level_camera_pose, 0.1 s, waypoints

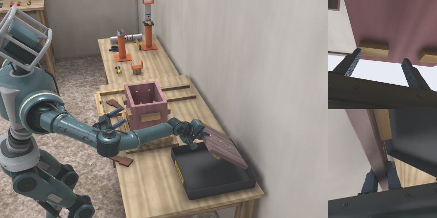R 185 1004 1276, 67 59 45, -59 79 -16, 18. L -227 1068 1533, 86 -46 21, -29 -10 95, 85. Base. Camera 1241, 0 56 83, 100 0 0
R546751569567559545441579484018 L443767633586454521471490595085 B500500500

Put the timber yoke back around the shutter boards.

R546750569568557545443580485000 L431767649590464523464465587085
